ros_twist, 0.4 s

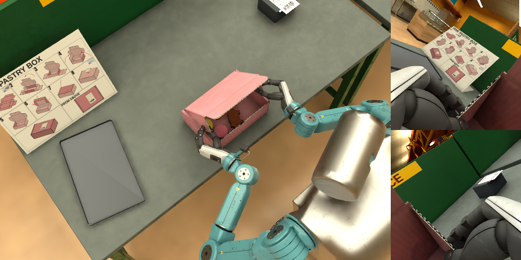R 567 -126 128, 85 50 -18, 51 -86 1, 3, tips 11 38 124, 20 55 126, 4 56 127. L 571 125 128, 84 -52 -18, -53 -85 -1, 2, tips 12 -39 124, 21 -56 126, 4 -57 127. Base. Camera 66 491 1527, 34 -22 -91, -65 -76 -6

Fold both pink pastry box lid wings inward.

right_twist: {linear: {x: -0.010, y: -0.001, z: -0.042}, angular: {x: 0.02, y: -0.03, z: 0.18}}
right_gripper: {position: 0.000}
right_thumb: {thumb_x: 0.005, thumb_y: 0.001, thumb_z: 0.000}
right_index: {index_x: 0.000, index_y: 0.000, index_z: 0.000}
right_middle: {middle_x: 0.000, middle_y: 0.000, middle_z: 0.000}
left_twist: {linear: {x: -0.010, y: 0.000, z: -0.043}, angular: {x: -0.03, y: -0.03, z: -0.18}}
left_gripper: {position: 0.000}
left_thumb: {thumb_x: 0.005, thumb_y: -0.001, thumb_z: 0.001}
left_index: {index_x: 0.000, index_y: 0.000, index_z: 0.000}
left_middle: {middle_x: 0.000, middle_y: 0.000, middle_z: 0.000}
cmd_vel: {linear: {x: 0.000, y: 0.000}, angular: {z: 0.000}}
